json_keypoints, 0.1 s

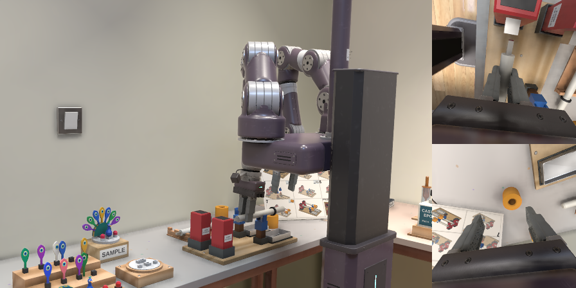R 315 -253 157, 20 -4 -98, 17 99 0, 76. L 218 66 115, 3 10 -99, 100 -3 3, 19. Base. Camera -815 1225 509, 71 -70 -10, -70 -71 2
{"right": {"points": [291.6, -248.5, 274.3, 307.1, -300.2, 156.8, 323.5, -205.3, 156.7]}, "left": {"points": [214.6, 53.6, 234.3, 237.4, 65.6, 115.5, 198.7, 66.6, 114.5]}, "base": [0.0, 0.0, 0.000]}

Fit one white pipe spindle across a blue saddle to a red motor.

{"right": {"points": [291.7, -248.7, 273.8, 307.2, -300.4, 156.3, 323.6, -205.5, 156.2]}, "left": {"points": [214.3, 56.1, 222.6, 227.7, 68.2, 103.5, 207.7, 68.7, 103.0]}, "base": [0.1, 0.0, 0.000]}
